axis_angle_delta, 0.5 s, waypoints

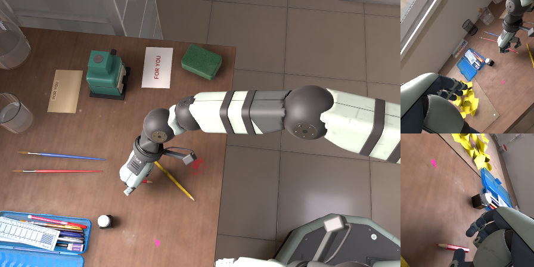R 687 -188 22, 8 -5 -100, 55 84 0, 13, tips 14 21 90, 14 57 91, 6 37 62, -9 34 55. L 439 -12 277, 0 0 -100, -100 0 0, 81, tips 13 10 103, 18 -89 104, 3 -89 105, -11 -90 102. Camera 506 -8 896, 6 -34 -94, -99 -12 -2

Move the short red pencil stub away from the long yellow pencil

right position: 0.0 -0.2 -1.7; rotation: 0.05 0.09 -0.99 1.5; gripper: 1.2; thumb: 0.0 0.1 0.0; index: 0.0 0.0 0.0; middle: 0.0 0.0 0.0; ring: 0.0 0.0 0.0
left rotation: -0.74 -0.67 -0.02 0.1
